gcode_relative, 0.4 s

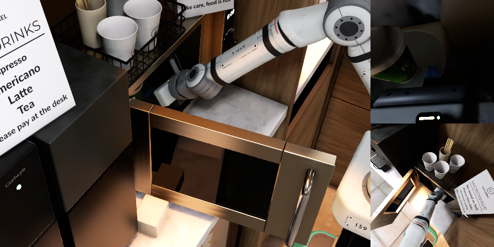R 173 -668 15, -10 -77 -63, -99 13 -1, 0. Camera 1038 -76 970, -61 -34 -71, -51 86 3

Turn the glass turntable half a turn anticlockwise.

G91 G1 X0.8 Y2.4 Z10.0 A0.2 B0.0 C-0.2 S0.0
